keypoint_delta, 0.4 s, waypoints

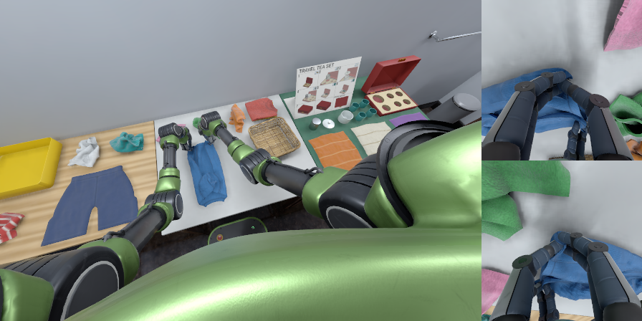R -187 841 535, 2 100 -8, 75 -7 -66, 0, tips 0 -6 145, 12 3 146, -12 6 147. L -300 841 492, 5 100 -7, 13 6 99, 0, tips 0 3 144, 12 -3 145, -12 -3 147. Base. Camera 1658, 0 90 44, 100 0 0

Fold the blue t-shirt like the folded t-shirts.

R500482497501500499501500499t500527483i500480488m500477487 L501482497500500505499499496t500476484i500518490m500523487 B500500500
